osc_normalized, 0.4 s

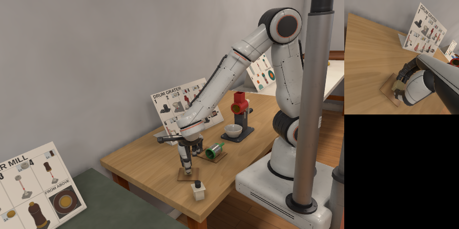R 382 257 869, 0 0 -100, 83 -55 0, 26, tips 22 40 176, 34 88 178, 9 87 178, -14 57 89, -30 56 81. Base. Camera -344 793 1480, 77 -52 -37, -59 -80 -11

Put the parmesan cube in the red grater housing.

[0.041, -0.192, 0.393, 0.010, 0.007, -0.176, 0.83, -0.004, 0.007, 0.003, -0.005, -0.012, -0.003, 0.000, -0.008, -0.001, 0.003, 0.005, -0.032, -0.003, 0.006, -0.024, 0.000, 0.000, 0.000]
